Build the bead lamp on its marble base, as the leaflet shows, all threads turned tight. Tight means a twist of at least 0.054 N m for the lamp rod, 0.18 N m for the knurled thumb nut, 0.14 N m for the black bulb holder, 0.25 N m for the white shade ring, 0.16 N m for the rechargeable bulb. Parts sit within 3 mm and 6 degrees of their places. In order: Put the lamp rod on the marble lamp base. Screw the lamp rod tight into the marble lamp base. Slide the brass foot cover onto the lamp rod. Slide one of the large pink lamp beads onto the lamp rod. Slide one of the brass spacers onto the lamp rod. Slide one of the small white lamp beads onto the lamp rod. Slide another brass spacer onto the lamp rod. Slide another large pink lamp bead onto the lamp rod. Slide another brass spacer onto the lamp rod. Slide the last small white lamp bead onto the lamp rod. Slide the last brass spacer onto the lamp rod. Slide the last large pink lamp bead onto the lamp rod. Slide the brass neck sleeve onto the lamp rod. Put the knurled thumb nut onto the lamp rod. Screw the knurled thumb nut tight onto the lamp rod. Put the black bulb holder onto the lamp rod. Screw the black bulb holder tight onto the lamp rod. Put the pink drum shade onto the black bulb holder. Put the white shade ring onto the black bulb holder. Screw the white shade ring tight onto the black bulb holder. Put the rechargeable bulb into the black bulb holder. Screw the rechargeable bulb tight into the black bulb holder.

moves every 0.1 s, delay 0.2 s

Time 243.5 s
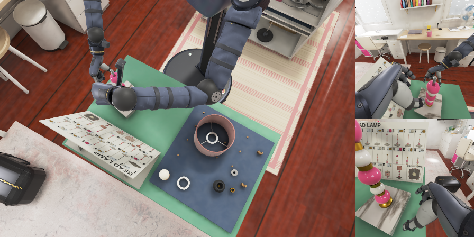C573 R417753374544582463436500423060t515496625i515597625m506543575r490541566l478539559e414672478 L437697342502587550600500495038t515490625i515417625m506457574r490460566l478461559e527693338

Le477511527
Le476507527
Le478503525
hold
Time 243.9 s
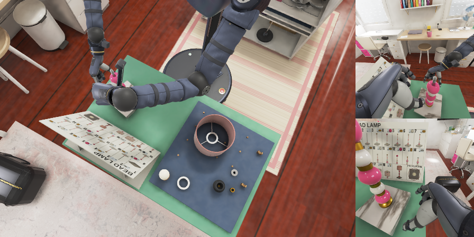C573 R417753374544582463436500423060t515496625i515597625m506543575r490541566l478539559e414672478 L438697342502586550600500495038t515490625i515417625m506457574r490460566l478461559e518698349

hold
hold
hold
hold
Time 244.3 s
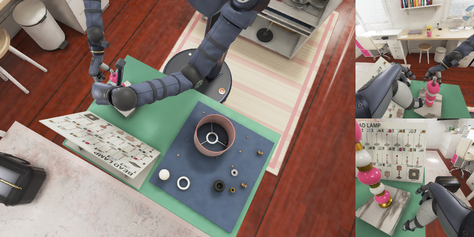C573 R417753375544582463436500423060t515496625i515597625m506543575r490541566l478539559e414671478 L437697342502586550600500495038t515490625i515417625m506457574r490460566l478461559e515699353

L509503494500497500500t500494500i500507500
L521507486500494500500t500489500i500512500e524509489
L534511477500490500500t500489500i500512500e542512481
L543514471500488500500t500491500i500505500e547514484
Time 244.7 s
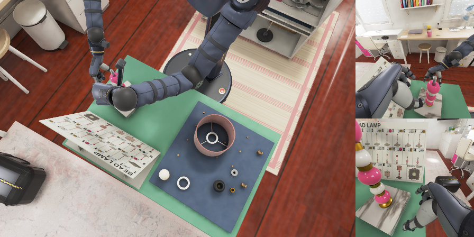C573 R417753375544582463436500423060t515496625i515597625m506543575r490541566l478539559e414671478 L439697341502587550600500497036t515489625i515418625m506457574r490460566l478461559e516699353

L548515467500486500500t500497500i500503500
L549515467501485500500t500501500
L550516466500485500500t500497499i500507499m500500499r500500499
L551517466500486500500t500499500i500501500m500500501r501500500
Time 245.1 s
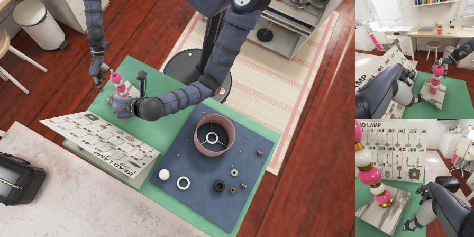C573 R417753374544582463436500423060t515496625i515597625m506543575r490541566l478539559e414672478 L458703327491587549599500517020t515477625i515429626m506457574r490460566l478461559e540707347

L551517465500486500500m500500501r500500501
L550517465500485500500m500500501r500500501e533506506
L550518466500485499500e530505508
L549519467500485499500
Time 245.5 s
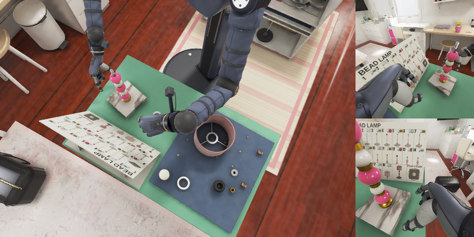C573 R417753374544582463436500423060t515496625i515597625m506543575r490541566l478539559e414671478 L477709314482586547593501536018t515476624i515431625m506457574r491460566l478461559e553710349

L549519467500485499500
L550520467500486500500
L550521467500486500500
L549522467500485500500
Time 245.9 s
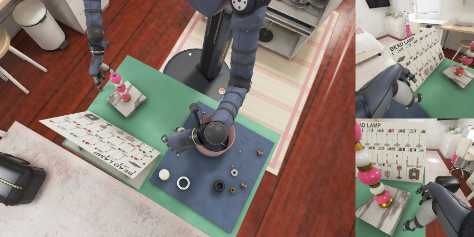C573 R417753374544582463436500423060t515496625i515597625m506543575r490541566l478539559e414671478 L497716300472586542583500556018t515477625i515430626m506457575r490460566l478461559e566712352

L548522467500485499500e515500505
L548523468500485499500
L547524468499485499500
L548524468499485499500
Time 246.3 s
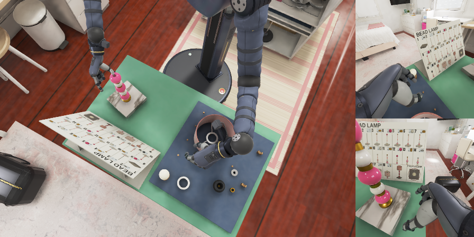C573 R417753374544582463436500423060t515496625i515597625m506543575r490541566l478539559e414671478 L518725285463586535569500572018t515477625i515430626m506457575r490460566l478461559e575712355

L548525468500485500500
L547524468500485500500
L547525468499485499500
L546524468499485499500
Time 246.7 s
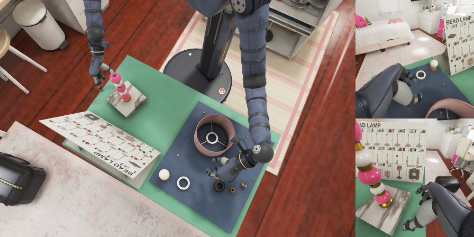C573 R417753374544582463436500423060t515496625i515597625m506543575r490541566l478539559e414672478 L539735271456586526551500586018t515477625i515430626m506457575r490460566l478461559e580711355

L542523471500486499500
L535522476500489499500
L522522485499493499500
L509521493
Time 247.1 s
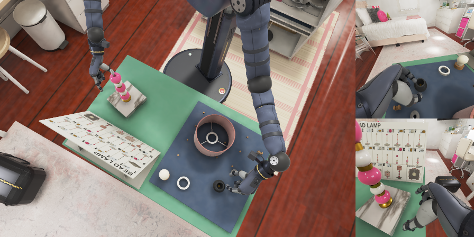C573 R417753374544582463436500423060t515496625i515597625m506543575r490541566l478539559e414672478 L558744257452586516532500595018t515477625i515430626m506457575r490460566l478461559e583707350

L501514498
L499505500500499500500
hold
L500501500
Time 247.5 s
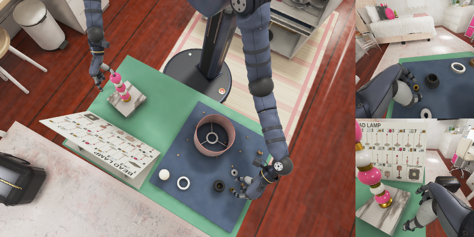C573 R417753374544582463436500423060t515496625i515597625m506543575r490541566l478539559e414672478 L564752253452587513526500597018t515477625i515430626m506457575r490460566l478461559e583705347

hold
hold
L498508495
L497516491
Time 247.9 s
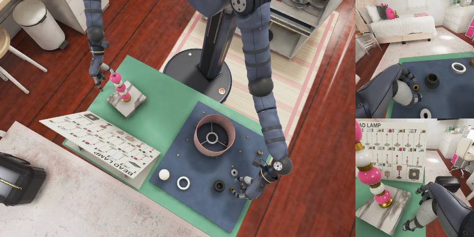C573 R417753374544582463436500423060t515496625i515597625m506543575r490541566l478539559e414672478 L564752253451586513525500597018t515477625i515430626m506457575r490460566l478461559e583705347

L498520491
L499520493
L499518495
L499516498
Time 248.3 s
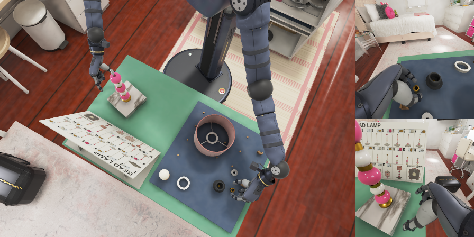C573 R417753374544582463436500423060t515496625i515597625m506543575r490541566l478539559e414672478 L563759249451586513525500597018t515477625i515430626m506457575r490460566l478461559e580701341

L500510500
hold
hold
hold
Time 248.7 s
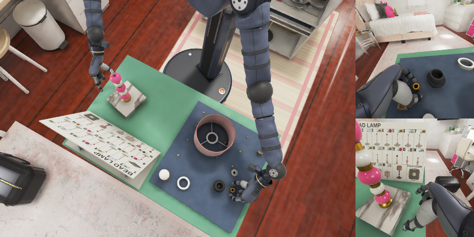C573 R417753374544582463436500423060t515496625i515597625m506543575r490541566l478539559e414672478 L563764249451586513525500597018t515477625i515430626m506457575r490460566l478461559e579699339

L501501500t500494500i500505500
L502501500
Lt500494500i500506500
Lt500495500i500506500
Lt500495500i500506500
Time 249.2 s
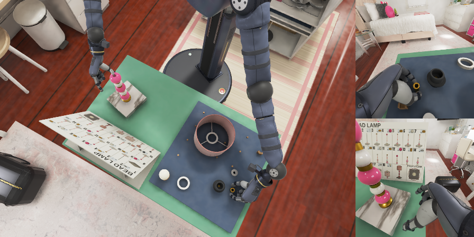C573 R417753374544582463436500423060t515496625i515597625m506543575r490541566l478539559e414672478 L563763249451586513525500597011t515472625i515434626m506457575r490460566l478461559e579699339

Lt500495500i501506500
Lt500497499i501504499r500500499
Lt500493497i501508497m500500498r500500498l500499499
Lt501489496i502511496m500500497r500500497l501500497
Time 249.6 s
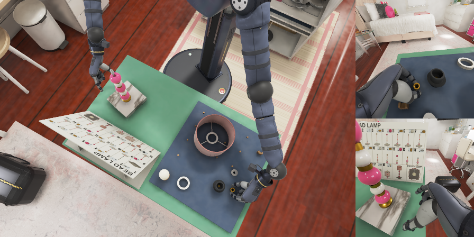C573 R417753374544582463436500423060t515496625i515597625m506543575r490541566l478539559e414672478 L564763249451586513525500597006t515469625i516438626m506457575r490460566l478461559e579699339

L501500500t501488496i501511496m500500497r500500497l501499497
L500489500t501488497m500500497r500500497
L498477501m500500497r500500497l501499498
L489469510500501500500m500500497r500500497l500500498
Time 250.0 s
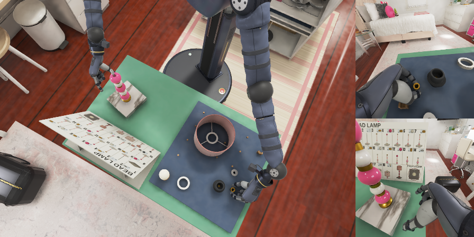C573 R417753374544582463436500423060t515496625i515597625m506543575r490541566l478539559e414672478 L564763249451586513525500597005t515468624i516440625m507457572r490460563l479461557e580699339

L477468521m500500497r500500497l500500498
L465470531500501500500e496527537
L458472537500502500500m500500497r500499497l500499498e491525536
L456474539500502501500
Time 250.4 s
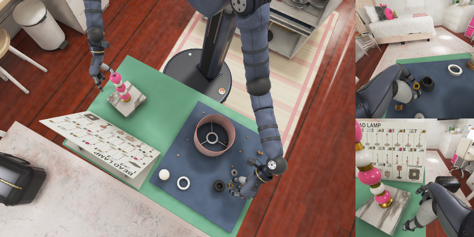C573 R417753374544582463436500423060t515496625i515597625m506543575r490541566l478539559e414671478 L555748257452587513526500597005t515468624i515440625m507456568r490460560l479460554e581709352

L456474539500502501500m500500497l500499498
L456474539501502501500m500500497r499499498
L456474539501502501500
L456474539501502501500
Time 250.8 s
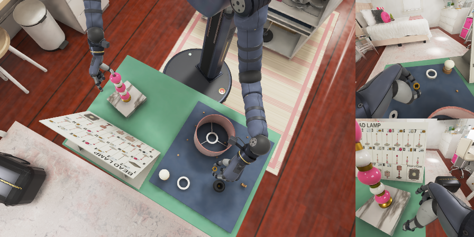C573 R417753374544582463436500423060t515496625i515597625m506543575r490541566l478539559e414671478 L538738272452587513528501596005t515468624i515439625m507456565r490459557l478459552e578716363

L455474539500503500500m500499499r500498499l500499499
L456474539e481507513
L456474539501502501500
L456474539501502501500e491502503
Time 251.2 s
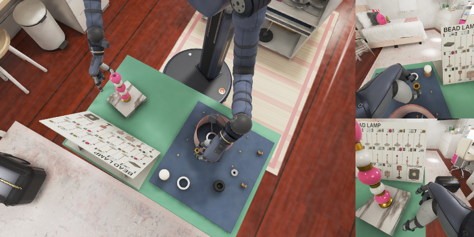C573 R417753374544582463436500423060t515496625i515597625m506543575r490541566l478539559e414671478 L520726289453587515531501595005t515468624i515439625m507456563r490458556l478458551e573720372

L456474538500502500500e495500498
L457475539500502500500e487500496
L456474539501502501500e487498489
L456474539501502500500e483497485
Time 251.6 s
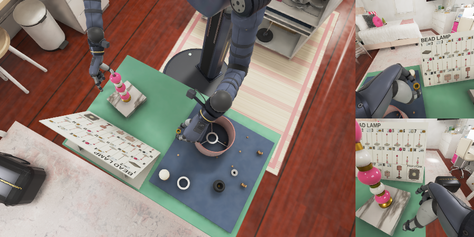C573 R417753374544582463436500423060t515496625i515597625m506543575r490541566l478539559e414671478 L501715305453587516533501595006t515468624i515439625m507455563r490457556l478458551e567722375

L457474538500502500500e474497484
L457474538500502501500e473494479
L456474539501503500500e467492480
L456474539e463487477
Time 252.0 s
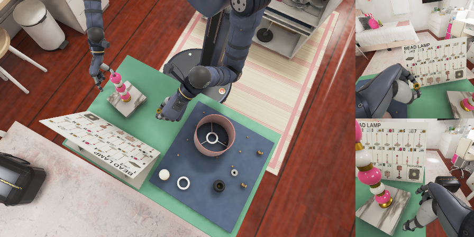C573 R417753374544582463436500423060t515496625i515597625m506543575r490541566l478539559e414672478 L482703322453587517535500594006t515468624i515439625m507455563r490457556l478458551e559721371

L456473539500502500500e459485476
L457474538500502501500e458481474
L458475538500502501500e458476474
L463480533500502500500e461476479
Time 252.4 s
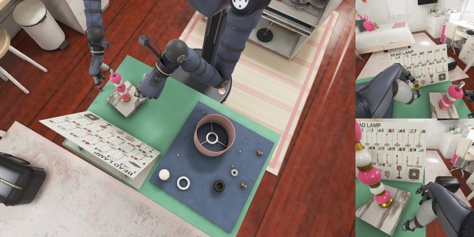C573 R417753374544582463436500423060t515496625i515597625m506543575r490541566l478539559e414671478 L463691339454587518537500593006t515468624i515439625m507455563r490457556l478458551e545717362

L468486527e468478484
L474497519e481483487
L480506511e492489489
L489507505e497495494
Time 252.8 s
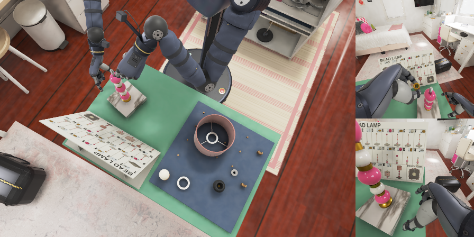C573 R417753374544582463436500423060t515496625i515597625m506543575r490541566l478539559e414672478 L448684352454587519539501592006t515468624i515439625m507455563r490457556l478458551e529707353

hold
L500501500
hold
hold
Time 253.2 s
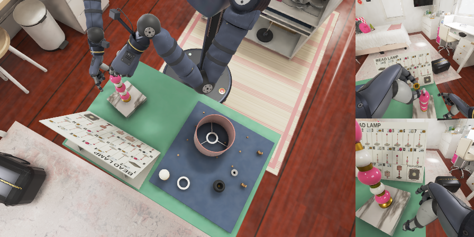C573 R417753374544582463436500423060t515496625i515597625m506543575r490541566l478539559e414672478 L444685354454587519539500592006t515468624i515439625m507455563r490457556l478458551e527705351

L493502504
L487503508e490493498
L487505508e493492494
L492507505e498495494
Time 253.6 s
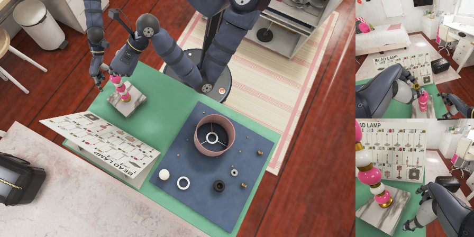C573 R417753374544582463436500423060t515496625i515597625m506543575r490541566l478539559e414672478 L442686355454587519539500592006t515468624i515439625m507455563r490457556l478458551e527705351

L497509502e502499497
L500511500
L501516500
L500519500
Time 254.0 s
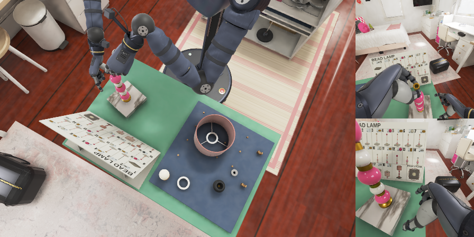C573 R417753374544582463436500423060t515496625i515597625m506543575r490541566l478539559e414672478 L439689357454587519539500592005t515468624i515440625m507455563r490457556l478458551e526703349

L500520500
L500518500
L501515500
L501511500
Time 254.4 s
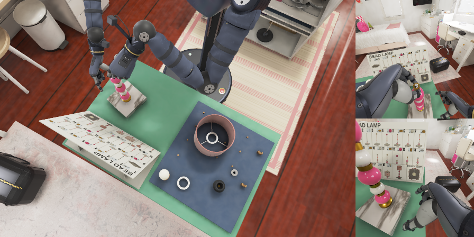C573 R417753374544582463436500423060t515496625i515597625m506543575r490541566l478539559e414671478 L439696357454587519539500592005t515468624i515440625m507455563r490457556l478458551e530706351

L500507500
hold
hold
Lt501491498i501508498
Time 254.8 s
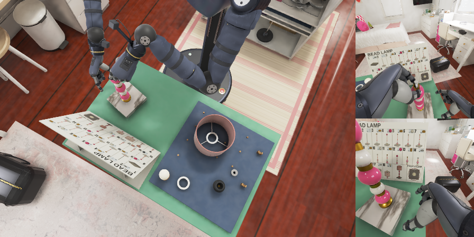C573 R417753374544582463436500423060t515496625i515597625m506543575r490541566l478539559e414671478 L439700357454587519539500592005t515468624i516440625m507455563r490457556l478458551e533708351

Lt500497499i500503499
Lt500501500i500499500
Lt500502500i500498500
L500500500500499500500t500503500i500497500
L501499500t500504500i500496500
L508494497t500507500i500493500m500501505r500502504l500502503
L516489493t500505500m500501504l500501503
L523483490m500500506r500502507l501502506
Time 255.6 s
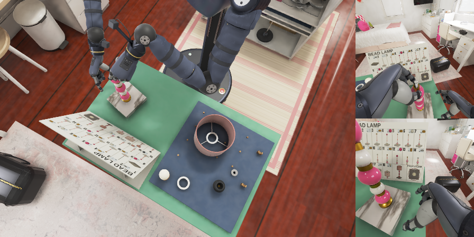C573 R417753374544582463436500423060t515496625i515597625m506543575r490541566l478539559e414672478 L439699357454587519538500592011t515472624i515436625m507455563r490457556l478458551e533708352

L526480489m499500506r500500504l501501503
L523482490m499500506r500500503l501502503e507492486
L517487493m500501504r500500502l501501503
L509493496m500500502r500500502
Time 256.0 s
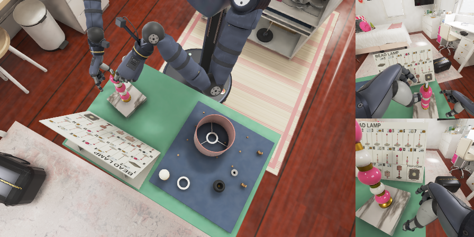C573 R417753374544582463436500423060t515496625i515597625m506543575r490541566l478539559e414671478 L448692353454587519538500592018t515476624i515430625m507456569r490459562l478460556e536707348

Lm500500502r500500502l500500502
Lr500500502
hold
Li499500500
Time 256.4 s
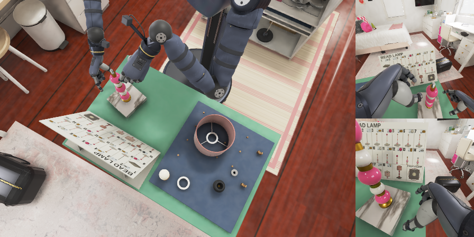C573 R417753374544582463436500423060t515496625i515597625m506543575r490541566l478539559e414671478 L452688351454587519538500592018t515477624i516430625m506457574r490459565l479461559e538705345

Lt500504501i500494501m500500504
Lt500515502i502485502m499496521
Lt500526501i505473501m498473543
Lt500530498i505473498m498449545
Lt500522497i506480497m501449528
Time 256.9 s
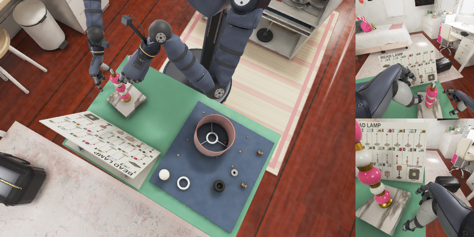C573 R417753374544582463436500423060t515496625i515597625m506543575r490541566l478539559e414671478 L452688351454587519538500592033t515485626i516419627m506456588r490459566l479461559e538705345

Lm502461508
Lm502481500
hold
L502502499t500497501i501507501m500505499
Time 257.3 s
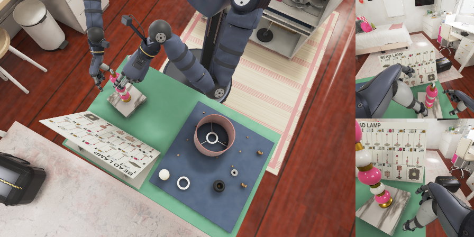C573 R417753374544582463436500423060t515496625i515597625m506543575r490541566l478539559e414671478 L452688351454587519538500592096t515511623i523395624m506399626r490459566l479461559e538705345

L509504493501497499500t500489502i501516502m500511500
L519507484501492497500t500489501i500515501m500512500
L530511473500488496500t500487500i500512500m500512500
L539515466500485495500t500491500i500510500m500512500
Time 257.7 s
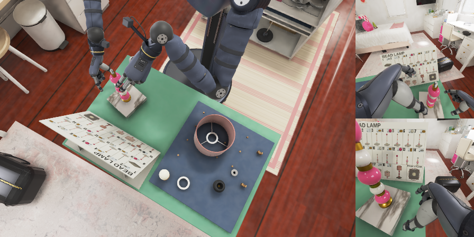C573 R417753375544582463436500423060t515496625i515597625m506543575r490541566l478539559e414671478 L455689349454587518535499594086t515505625i524406626m506403625r490459566l479461559e539705345

L544516462501483494500t500489500i500512500m500512500
L546517460501481493500t500488500i500512500m500512500e535497492
L546517459501481493500t500490500i500505500m500511500e536495492
L546517459500481493500t500490500i500505500m500505500
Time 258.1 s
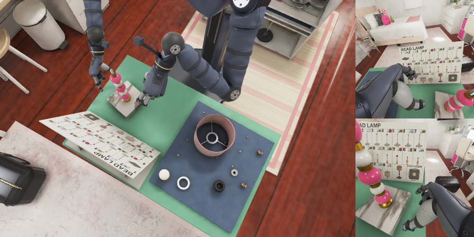C573 R417753374544582463436500423060t515496625i515597625m506543575r490541566l478539559e414671478 L472695334458590509513496599058t515492625i524420626m506417625r490459566l479461559e552706343

L546517459500481493500t500501500i500502500m500501500
L546517459501482493500t500497499i500505499m500502499r500500499l500500499
L546517459501482493500t500498500i500501500m500502500r500501500l500500501
L546517460500481493500t500496500i500502500l501500500e528491498
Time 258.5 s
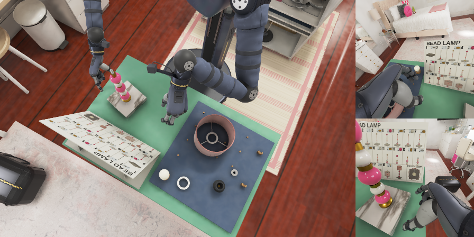C573 R417753374544582463436500423060t515496625i515597625m506543575r490541566l478539559e414672478 L492702316466594499485495599044t515484625i524426626m506425625r490459566l479461559e568705342

L546518460500481493500t500493500i500503500m500503500r500500499l501499499e525490499
L546520461501481493500t500498500i499500500m500501500r500500501l501500500e522492501
L546524463502481493500i500498500m500499500r500500501e518494503
L546527466502481494500m500499500r500500501l500500501e516496504
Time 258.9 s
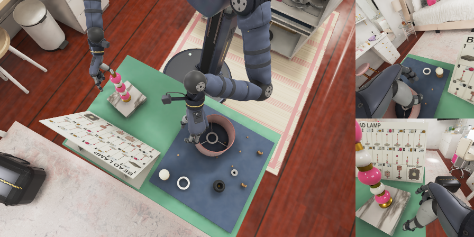C573 R417753374544582463436500423060t515496625i515597625m506543575r490541566l478539559e414671478 L512709298476597493458497591035t515479624i524429625m506428625r490460565l479461559e581702342

L546530468502481494500e513498505
L546533471503481494500e510500504
L546537474504481495500e507501504
L546540477504481495500e504501504
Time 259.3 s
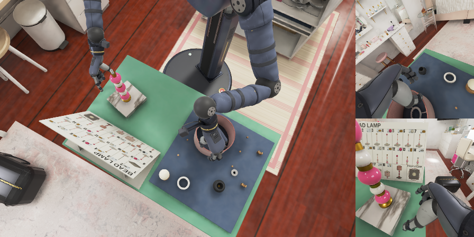C573 R417753374544582463436500423060t515496625i515597625m506543575r490541566l478539559e414671478 L532721284487599491434498575037t515479624i524427625m506427625r490460566l479461560e588700345

L545541479504481495500
L544542480504481496500
L540540482504483496500
L533536485504486497500
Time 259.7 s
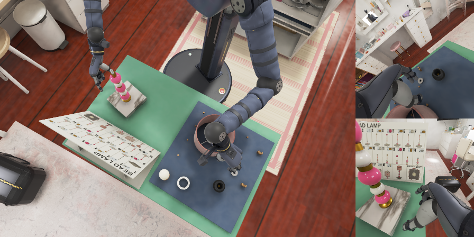C573 R417753374544582463436500423060t515496625i515597625m506543575r490541566l478539559e414671478 L553738274496600496416499554038t515479624i524427625m506427625r490460566l479461560e590701347

L520531491502491498500
L508526496
L501515499
L499506500500500500500
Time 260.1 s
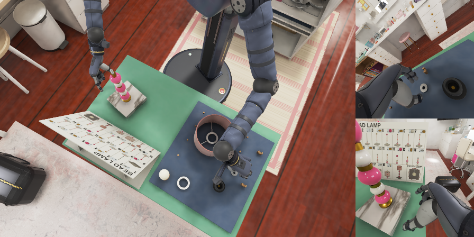C573 R417753374544582463436500423060t515496625i515597625m506543575r490541566l478539559e414672478 L565752269500600500408500538038t515479624i524427625m506427625r490460566l479461560e587702346

hold
hold
hold
L502511500
L504521499
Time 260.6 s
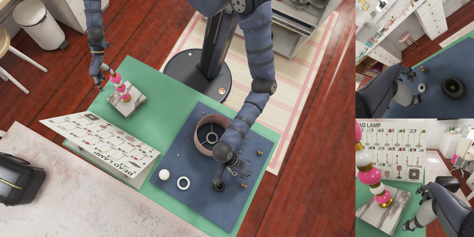C573 R417753374544582463436500423060t515496625i515597625m506543575r490541566l478539559e414672478 L565754268500600500408500538038t515479624i524427625m506427625r490460566l479461560e586703346

L504525498e497501500
L503521498
L501515499
L500510500
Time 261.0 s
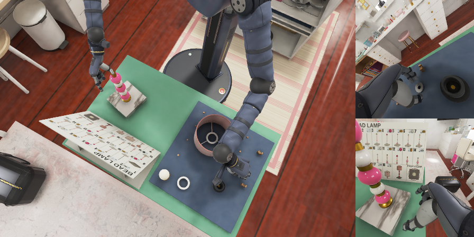C573 R417753374544582463436500423060t515496625i515597625m506543575r490541566l478539559e414671478 L566761268500600500408500538038t515479624i524427625m506427625r490460566l479461560e584704347

hold
L500505501
hold
Lt501501500
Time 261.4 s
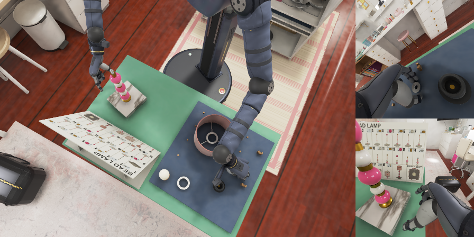C573 R417753375544582463436500423060t515496625i515597625m506543575r490541566l478539559e414671478 L566764268500600500408500538037t514479624i524427625m506427625r490460566l479461560e583704347

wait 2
R509502492 L500505501t501495500i500505500m500504500
R518502485 L500505502
R524503481 Lm500504500
R525503479 L501505501t500495500i500505500m500504500
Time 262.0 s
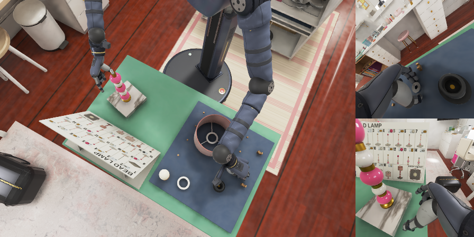C573 R420753373544582463436500423060t515496625i515597625m506543575r490541566l478539559e415673478 L566764268500600499408500538036t515479624i524428625m506429625r490460566l479461560e584704347

R527503478 Lt500495500i500505500m500504500
R525504479 Li500505500m500505500
R518508484 Lt500493500i500505500m500505500
R511512490 Li500505500m500505500
